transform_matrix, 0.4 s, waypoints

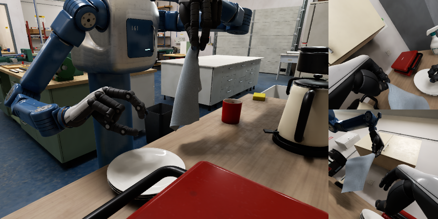R 574 -396 122, 80 44 -41, 37 19 91, 44, tips 21 34 177, 34 100 179, 9 100 178, -14 57 94, -30 56 84. L 643 -204 332, 30 -17 -94, -80 48 -34, 0, tips 21 -61 176, 36 -73 179, 9 -71 177, -15 -61 79, -31 -59 72. Camera 988 -748 344, -62 71 -32, 75 66 0
right matrix: -0.477 0.368 0.798 0.574 0.879 0.190 0.438 -0.396 0.010 0.910 -0.414 0.122; gripper: 0.044; thumb: 0.021 0.034 0.177; index: 0.034 0.100 0.179; middle: 0.009 0.100 0.178; ring: -0.014 0.057 0.094; little: -0.030 0.056 0.084
left matrix: -0.513 -0.805 0.300 0.643 -0.859 0.485 -0.167 -0.204 -0.011 -0.343 -0.939 0.332; gripper: 0.000; thumb: 0.021 -0.061 0.176; index: 0.036 -0.073 0.179; middle: 0.009 -0.071 0.177; ring: -0.015 -0.061 0.079; little: -0.031 -0.059 0.072

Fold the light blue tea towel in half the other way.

right matrix: -0.561 0.359 0.746 0.583 0.828 0.237 0.508 -0.394 0.006 0.903 -0.430 0.123; gripper: 0.045
left matrix: -0.720 -0.653 0.235 0.644 -0.694 0.677 -0.243 -0.195 0.000 -0.338 -0.941 0.334; thumb: 0.026 -0.093 0.162; index: 0.029 -0.054 0.171; middle: 0.007 -0.057 0.170; little: -0.030 -0.058 0.073
